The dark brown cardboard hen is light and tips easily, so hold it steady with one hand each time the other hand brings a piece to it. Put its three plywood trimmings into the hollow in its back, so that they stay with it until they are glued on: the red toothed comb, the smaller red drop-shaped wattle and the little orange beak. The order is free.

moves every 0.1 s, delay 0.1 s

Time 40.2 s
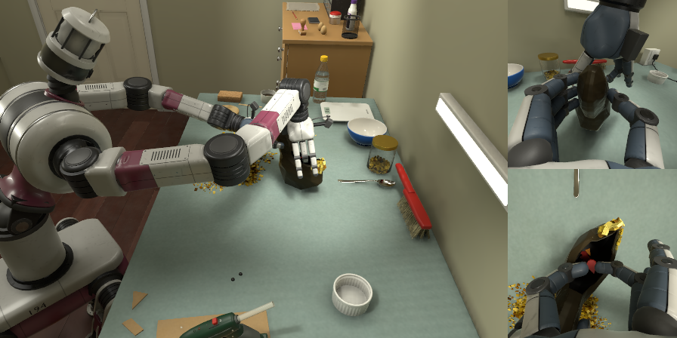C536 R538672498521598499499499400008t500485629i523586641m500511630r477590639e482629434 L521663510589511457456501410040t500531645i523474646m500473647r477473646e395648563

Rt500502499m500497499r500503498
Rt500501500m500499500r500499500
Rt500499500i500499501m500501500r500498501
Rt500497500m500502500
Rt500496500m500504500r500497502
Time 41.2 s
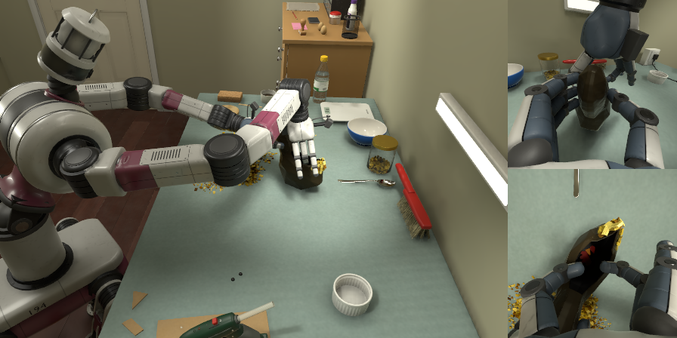C536 R538672498521598499499499400022t500479629i523596635m500519631r477597634e482629433 L521663510589511457456501410040t500531645i523474646m500473647r477473646e395648563

R500498500m500501500r500503497
R505488500
R511477499i500501499r500501499
R514472495r500504496
R516471490r500504496
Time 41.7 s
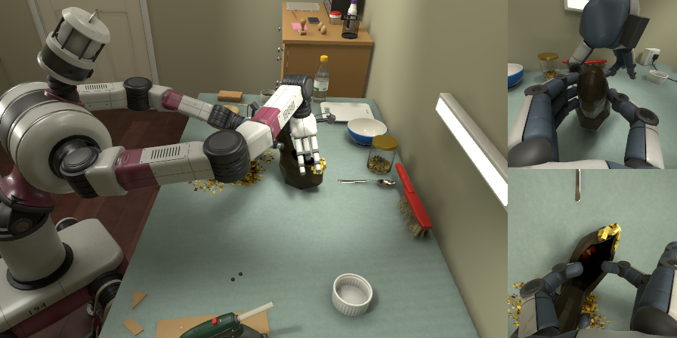C536 R541667498520598499499500400025t500478629i523602629m500520631r477599632e482627436 L521663510589511457456501410040t500531645i523474646m500473647r477473646e395648563

R520470483
R522470478r500502498
R520475478i500502498
R515481483
R508490491500500499500
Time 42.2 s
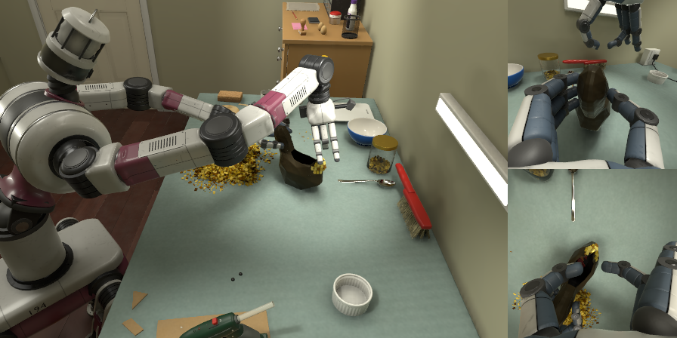C536 R551652489520598500499500400025t500478629i523601631m500520631r477599632e480619441 L521663510589511457456501410040t500531645i523474646m500473647r477473646e395648563

hold
R501500499 L500500500
hold
hold
Lt500496499i500502500m500503499r500503499
L499500501t500499500i500501500m500501500r500501500
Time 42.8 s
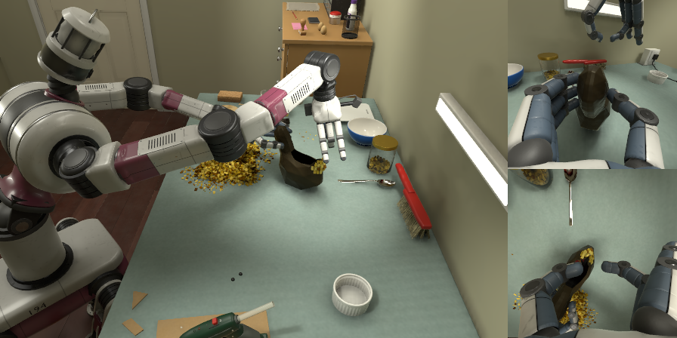C536 R553649486521598500499500400025t500478629i523601631m500520631r477599632e480618442 L521663510589511457456501410040t500531645i523474646m500473647r477473646e395648563

Lt500501500i500499500m500499500r500499500
L499500501t500502500i500497500m500498500r500498500
L499500500t500503500i500496500m500496500r500496500
L497499501t500504500i500495500m500495500r500495500
L487498505t500511500i500487500m500488500r500487500
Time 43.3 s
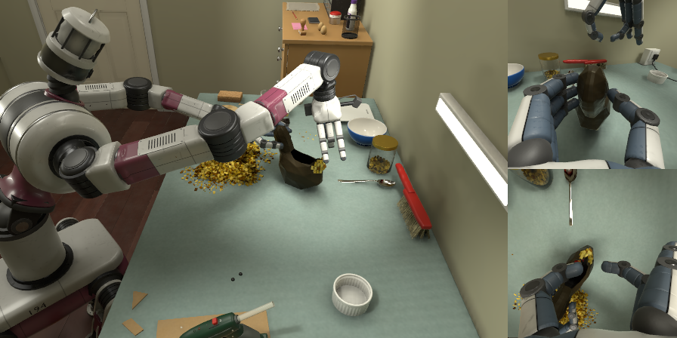C536 R553649486521598500499500400025t500478629i523601631m500520631r477599632e480618442 L521664510589511457456501410045t500533645i523472646m500471647r477471646e395649563

L477497510t500513500i500485500m500486500r500485500
L472497515
L472495514
L471491514
L471486514
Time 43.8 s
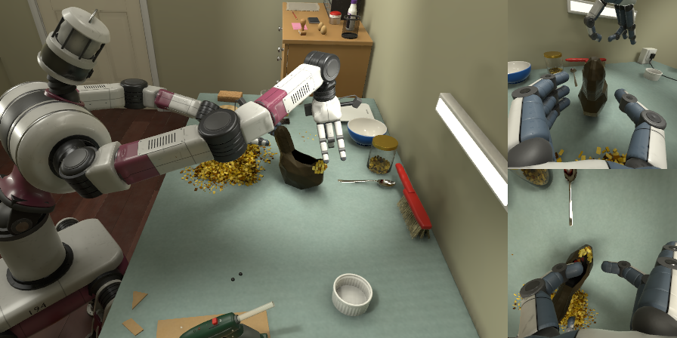C536 R553650486521598500499500400025t500478629i523601631m500520631r477599632e480618442 L510662516590511457457501410071t500545645i523456646m500456647r477456646e386655576

L472478514
L474471512
L478473510
L484479508
L492489504
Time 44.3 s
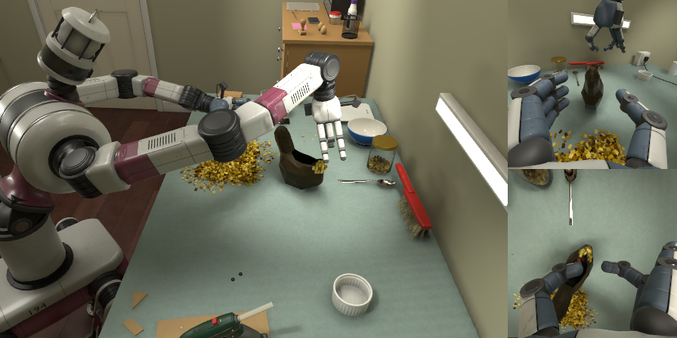C536 R553649486521598500499500400025t500478629i523601631m500520631r477599632e480618442 L495650523590511457457501410073t500546645i523456646m500455647r477455646e376650589

hold
L500500500
hold
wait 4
L500499500
hold
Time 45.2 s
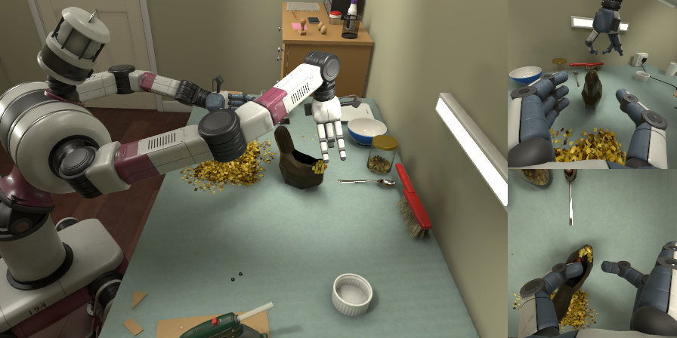C536 R553649486521598500499500400025t500478629i523601631m500520631r477599632e480618442 L493647524589511457456501410073t500546645i523456646m500455647r477455646e374647591

hold
hold
hold
hold
hold
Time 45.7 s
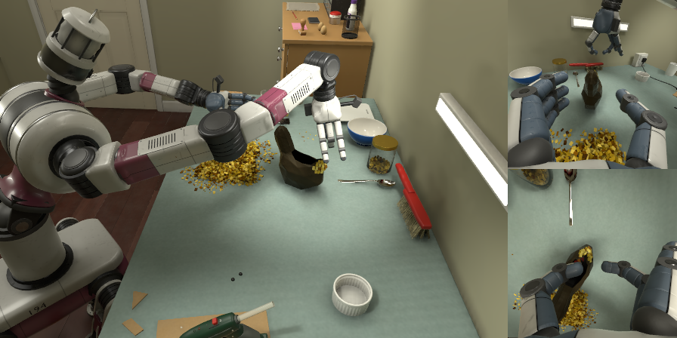C536 R553649486521598500499500400025t500478629i523601631m500520631r477599632e480618442 L493647524589511457456501410073t500546645i523456646m500455647r477455646e374647591

hold
hold
hold
